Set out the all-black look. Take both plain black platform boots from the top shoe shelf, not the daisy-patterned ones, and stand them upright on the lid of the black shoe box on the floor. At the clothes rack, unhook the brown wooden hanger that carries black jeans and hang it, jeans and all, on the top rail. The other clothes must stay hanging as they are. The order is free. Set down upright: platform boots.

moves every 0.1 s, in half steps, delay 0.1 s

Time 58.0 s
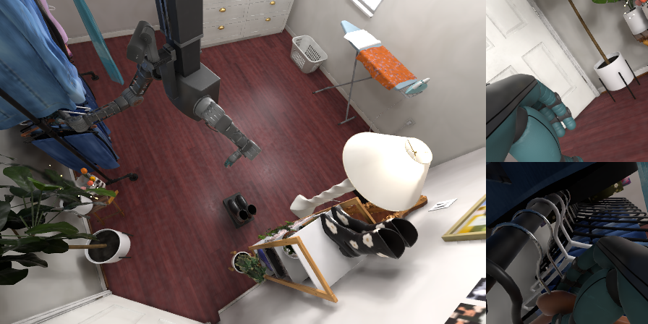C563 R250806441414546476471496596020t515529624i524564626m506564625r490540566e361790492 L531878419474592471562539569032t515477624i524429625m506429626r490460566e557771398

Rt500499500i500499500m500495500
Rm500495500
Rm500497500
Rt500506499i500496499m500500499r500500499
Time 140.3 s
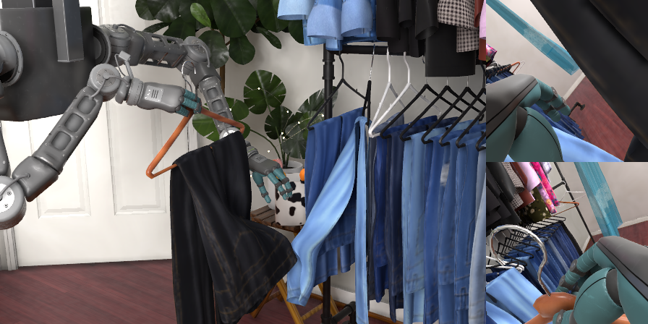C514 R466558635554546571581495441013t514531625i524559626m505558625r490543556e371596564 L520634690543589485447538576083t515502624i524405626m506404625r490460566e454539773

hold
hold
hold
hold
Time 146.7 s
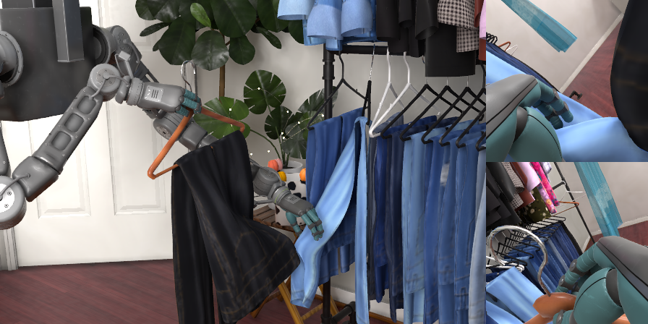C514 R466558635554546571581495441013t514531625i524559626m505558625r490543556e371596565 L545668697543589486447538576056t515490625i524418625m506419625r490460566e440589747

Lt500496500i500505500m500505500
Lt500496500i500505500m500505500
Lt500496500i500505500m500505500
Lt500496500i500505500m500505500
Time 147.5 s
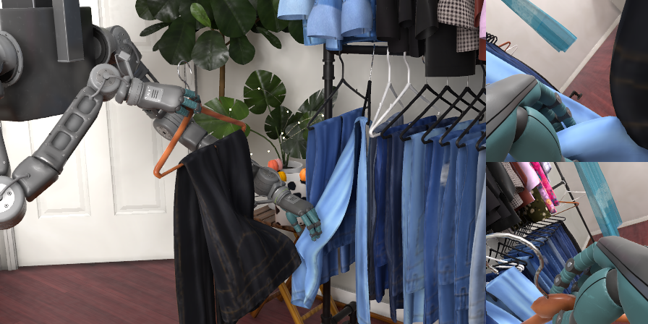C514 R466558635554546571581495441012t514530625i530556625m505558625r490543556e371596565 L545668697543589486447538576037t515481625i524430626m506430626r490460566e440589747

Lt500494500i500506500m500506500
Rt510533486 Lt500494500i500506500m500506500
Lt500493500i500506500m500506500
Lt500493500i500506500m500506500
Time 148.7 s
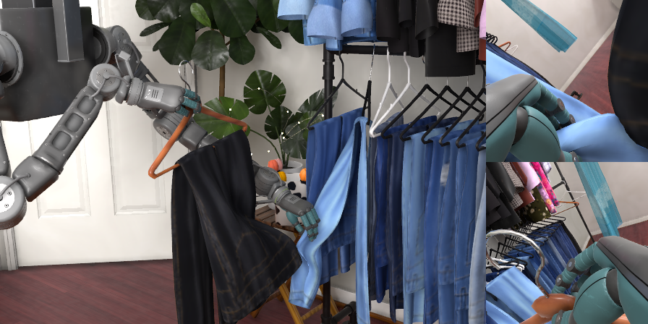C514 R466558635554546571581495441013t515529625i528557625m506557625r490543556e371596564 L545668697543589486447538576013t514473625i524443626m506449626r490460566e440589747

Lt504468488i497516494m499512492r500500497
Lt505465486i496518492m498515491
Rt511534485m500490495 Lt506468487r500500497
Li496512495r500500497
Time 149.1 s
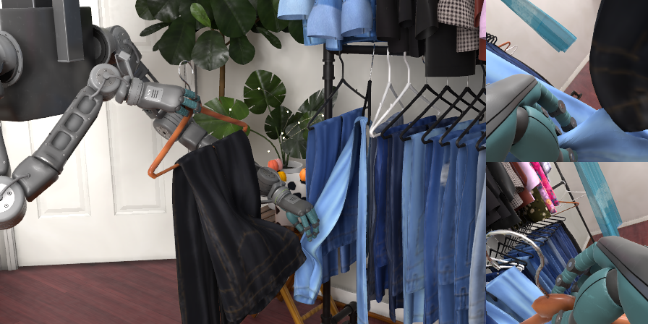C514 R466558635554546571581495441013t515530625i528557625m506557625r490543556e371596565 L545668697543589486447538576003t511466623i525448624m505449625r490460563e440589747

hold
Lt506470487i495513494m497516491r500499497
Li496514494
Lt506469487r500499497
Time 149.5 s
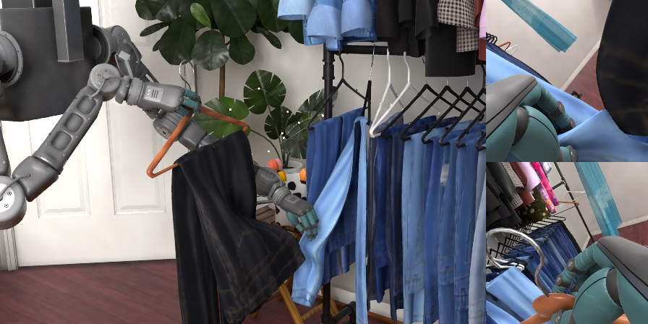C514 R466558635554546571581495441013t516530625i528557625m506557625r490543556e371596564 L545668697543589486447538576003t512466624i522448625m507449625r490459559e440589747

Lm498516491
L501500498r500499498
Li499515493m498517491r500499498
hold
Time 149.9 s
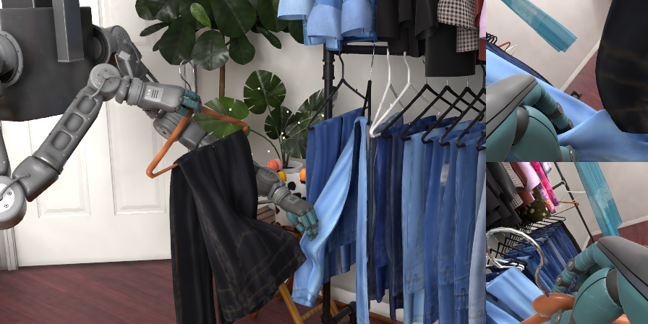C514 R466558635554546571581495441013t516530625i528557625m506557625r490543556e371596564 L545668697543589486447538576002t512466624i521448625m506449626r490458557e440589747

hold
Lt506468486i496514494
hold
hold
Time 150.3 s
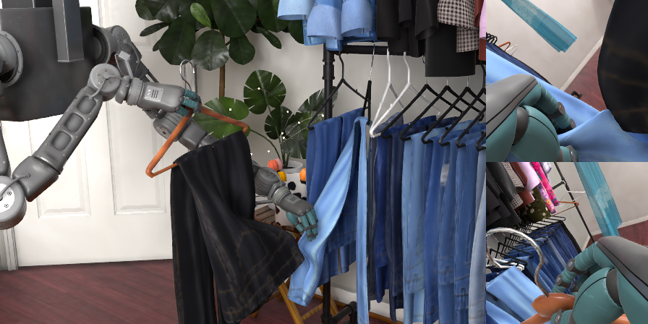C514 R466558635554546571581495441013t516530625i528557625m506557625r490543556e371596564 L545668697543589486447538576002t512466624i522449625m507449626r490457556e440589747

R506496502 L499504496i499515493m497517490
R513496506 L496510493
R520496509502498499500 L492518490
R524496510 L490522489
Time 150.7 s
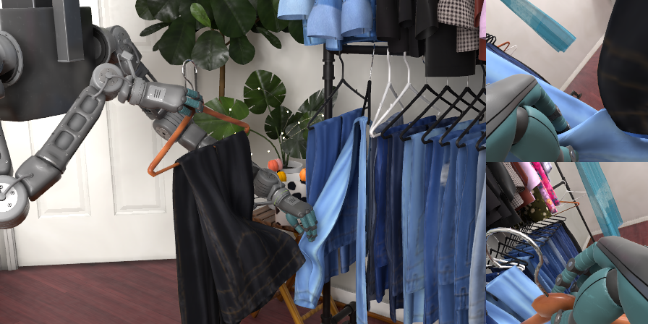C514 R468558636554546571581495441013t516530625i528557625m506557625r490543556e372596565 L545669696543589486447538576002t512466624i518449625m507450626r490457556e440589746

R526498511 L489524487
R527498513501500498500 L487526486
R527496515503500497500 L487526486
R527496513 L487526486498500501500
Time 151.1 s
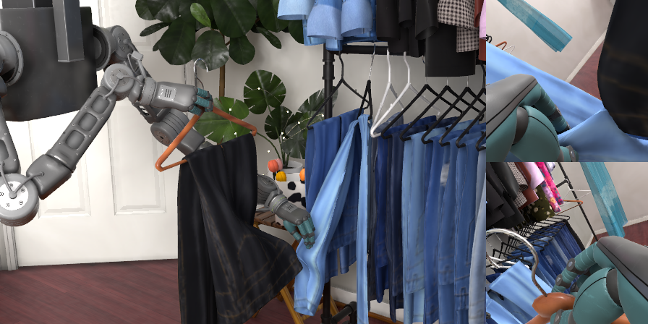C514 R474558639554545572581495442013t517530625i528558625m506557624r490543556e376596568 L543674694543589486447538576002t512466624i517449625m507450626r490457555e438592742

R526498513 L487528486
R526498513 L483530485
R524498512502500499500e523494508 L480534482
R522498512503500497500e524486494 L475536483
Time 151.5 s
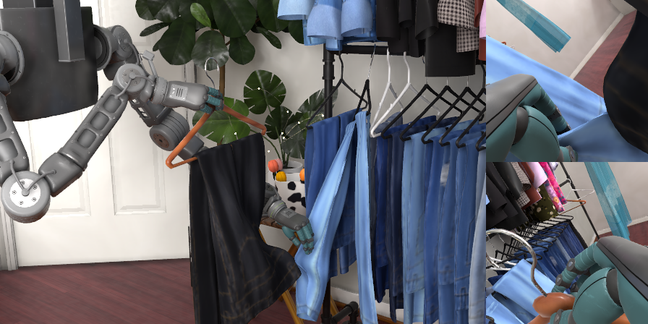C514 R480558642554544572581496442013t517529625i528558625m506556624r490543556e381596572 L542678692544588485448539576002t511466624i517449625m507450626r490457555e438594738

R516498508t510535485m500492497e523484490 L474536481
R510498503e520486489 L474536483
R501498498e510492492 L473532487
Re503498497
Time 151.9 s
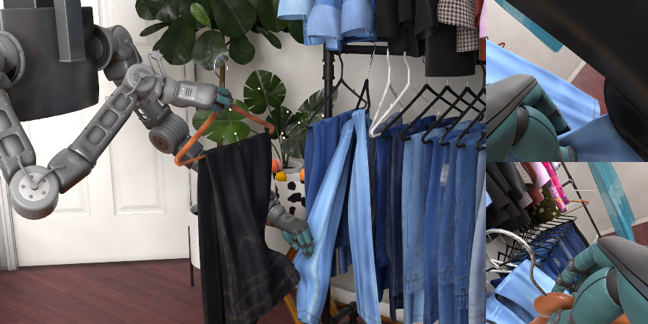C514 R485557645554542573581495442013t517529625i528558625m507556624r490543556e386593570 L541680690545588485448539576002t511466624i517449625m507450626r490457554e437596734

hold
hold
hold
hold
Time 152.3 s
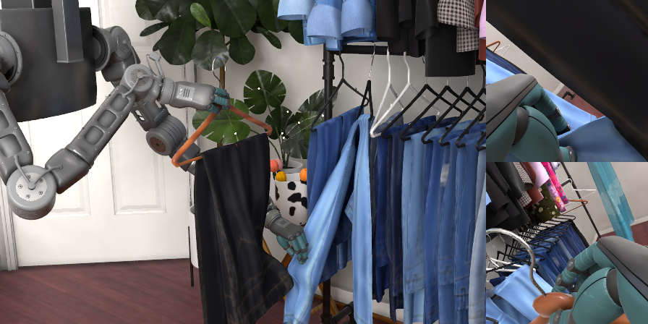C514 R483558644554542572581495442013t518529625i528558625m507556624r490543556e386592570 L537684689543589485447538576002t511466624i517450625m507450626r490457555e437597733

R504496499
R502496499
hold
hold
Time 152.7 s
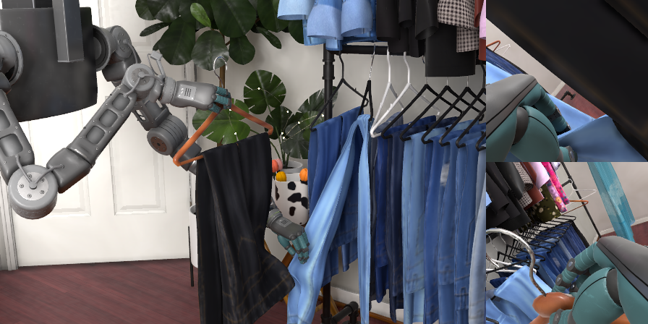C514 R484557644554542573581495442013t518529625i528558625m507556624r490543556e386592570 L538684689543589485447538576002t511466624i517450625m507450626r490457556e437597733

R502496499
hold
hold
hold
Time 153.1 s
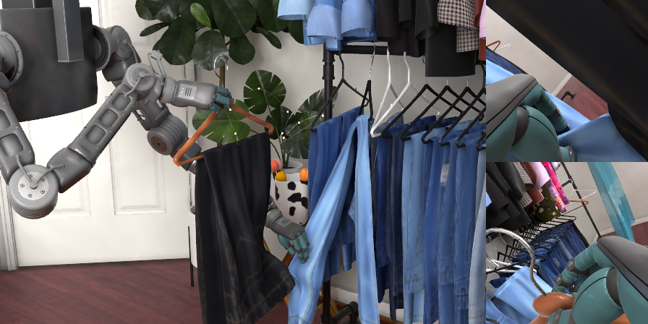C514 R484557644554542573581495442013t518529625i528558625m507556624r490543556e387592570 L538684689543589485447538576002t511466624i517450625m507450626r490457556e437596733

hold
hold
hold
hold
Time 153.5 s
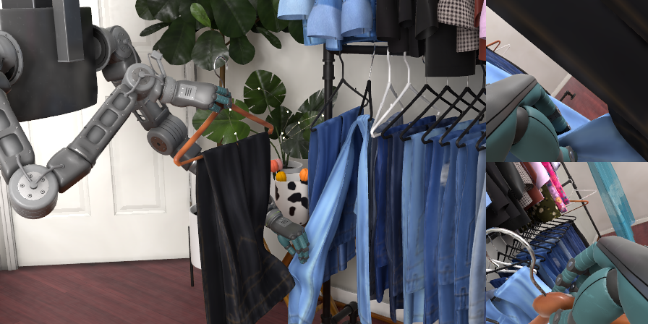C514 R484557644554542573581495442013t518529625i528558625m507556624r490543556e387592570 L538684689543589485447538576002t511466624i517450625m507450626r490457556e437596733

hold
hold
hold
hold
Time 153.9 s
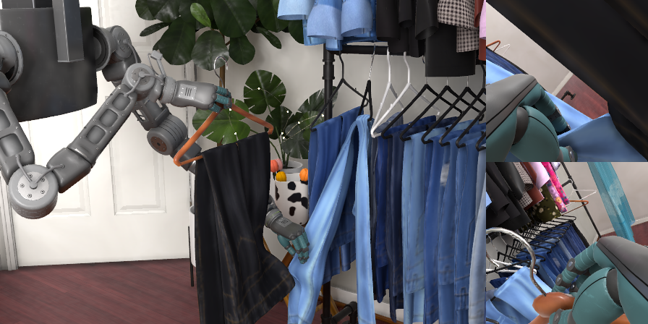C514 R484557644554542573581495442013t518529625i528558625m507556624r490543556e387592570 L538684689543589485447538576002t511466624i517450625m507450626r490457556e437596733

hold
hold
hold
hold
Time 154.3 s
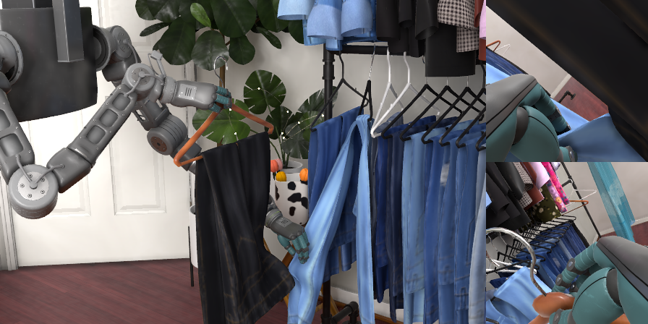C514 R484557644554542573581495442013t518529625i528558625m507556624r490543556e387592570 L538684689543589485447538576002t511466624i517450625m507450626r490457556e437596733

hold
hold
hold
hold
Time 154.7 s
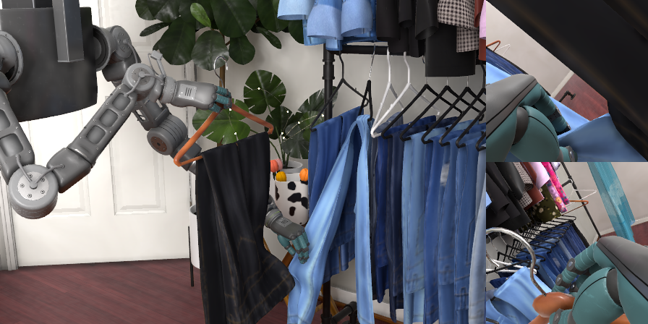C514 R484557644554542573581495442013t518529625i528558625m507556624r490543556e387592570 L538684689543589485447538576002t511466624i517450625m507450626r490457556e437596733

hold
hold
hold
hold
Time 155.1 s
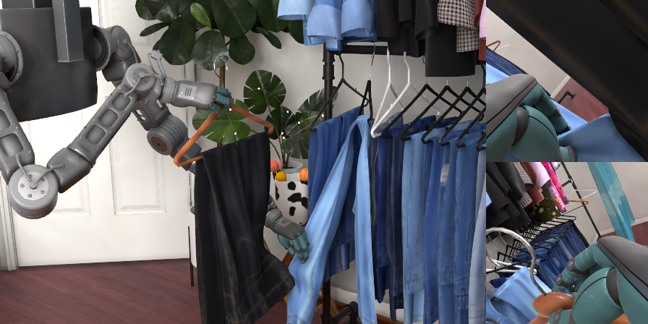C514 R484557644554542573581495442013t518529625i528558625m507556624r490543556e387592570 L538684689543589485447538576002t511466624i517450625m507450626r490457556e437596733

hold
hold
Rt509535484i491480490m499493497
hold
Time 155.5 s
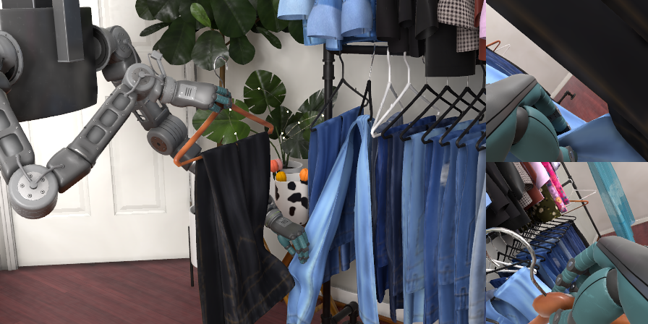C514 R484557644554542573581495442013t518529625i529558625m507556624r490543556e387592570 L538683689543589485447538576002t511466624i517450625m507450626r490457556e437596733

hold
Ri488479490
hold
hold
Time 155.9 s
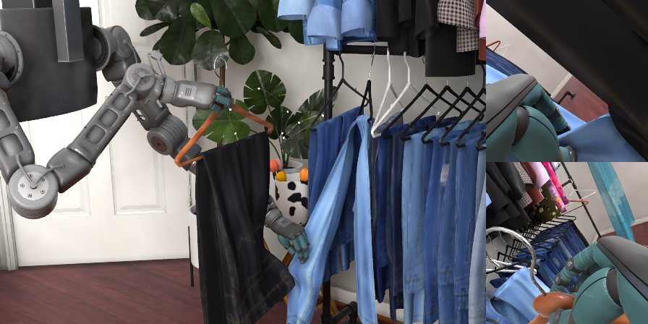C514 R484557644554542573581495442013t518530625i530558625m507556625r490543556e387592570 L538683689543589485447538576002t511466624i517450625m507450626r490457556e437596733

hold
hold
hold
hold
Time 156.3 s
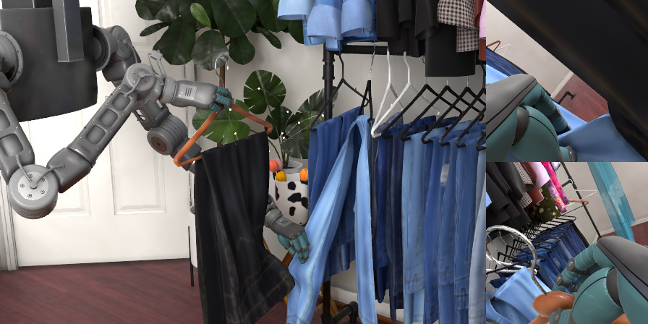C514 R485557644554542573581495442013t518530625i529559625m506556625r490543556e387592570 L538683689543589485447538576002t511466624i517450625m507450626r490457556e437596733

hold
hold
hold
hold
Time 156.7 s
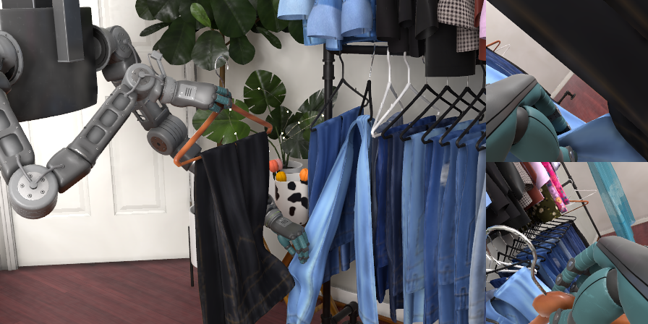C514 R484557644554542573581495442013t518530625i529559625m506556625r490543556e387592570 L538683689543589485447538576002t511466624i517450625m507450626r490457556e437596733

hold
hold
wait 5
R500492500t508535484i491479490
R502488501
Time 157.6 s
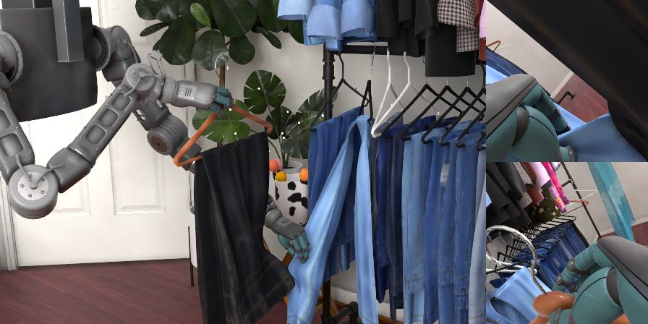C514 R484557644554542573581495442013t518530625i529559625m506556625r490543556e387592570 L538684689543589485447538576002t511467624i517450625m507450626r490457556e437596733

R503484503502500499500e511492497
R504486501e513486489
R502488501i489478490m500492496e514484485
R502486499e514484485
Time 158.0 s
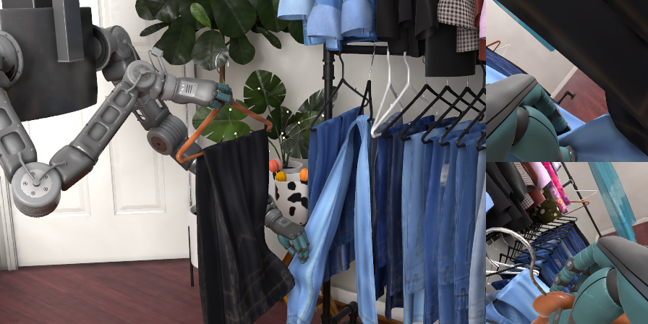C514 R485555645554542573581496442013t518530625i531558625m507557625r490543556e389591569 L538683689543589485447538576002t511467624i517450625m507450626r490457556e437596733

R502486501i491479490e513488491
R502486501t506534484i498481492e511492499
R501488502t504534484i502484494e508494502
R502486501
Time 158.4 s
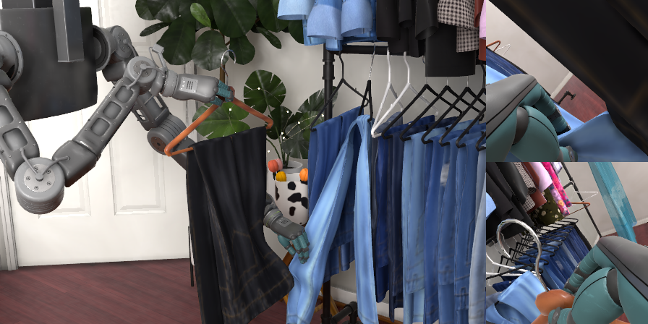C514 R486553645555542573581495442012t520531625i518559625m506556624r490543556e391588568 L538683689543589485447538576002t511467624i517450625m507450626r490457556e437596733

R502484501t503534485i499482493
R504484501t503533485i497480492
R504484501e511492497
R502486501e513486489
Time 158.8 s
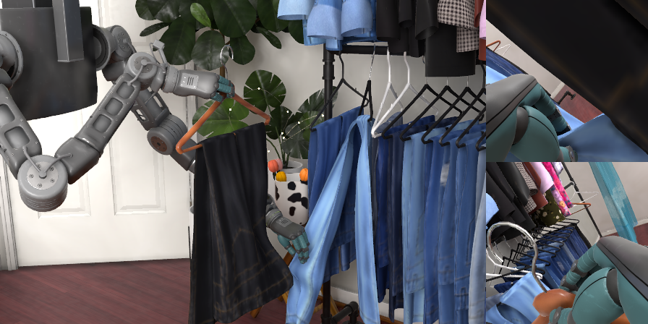C514 R486551646554542573581495442013t519532624i523561626m508558625r490543556e393587568 L538683689543589485447538576002t511467624i517450625m507450626r490457556e437596733

R502486501502502499500t503533485i499481492e514482485
R502486501e514482485
R502486501
R502484501
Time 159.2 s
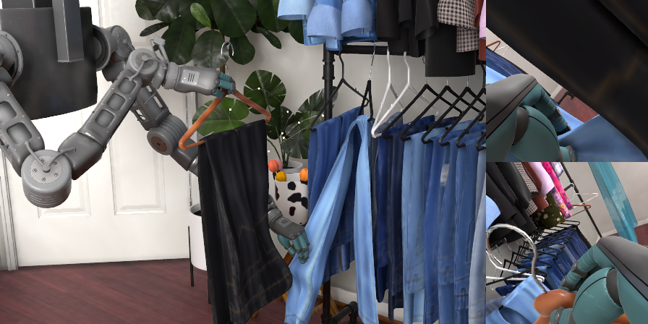C514 R487548646555541573581495441013t518532624i522560626m508559625r490543556e396584566 L538683689543589485447538576002t511467624i517450625m507450626r490457556e437596733

R501484502
R502486501t503532485m498489495 Lt507467486
R502486501
R502486501
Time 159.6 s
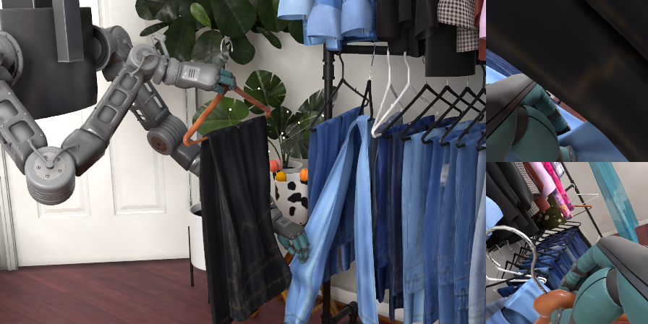C514 R487546647555541573581496441013t517532624i522560626m507559625r490543556e398582566 L538683689543589485447538576002t511467624i517450625m507450626r490457556e437596733

R502484501501500498500
R504486501
R502486501t504532486m499488494e510486494
R502484501e512480487
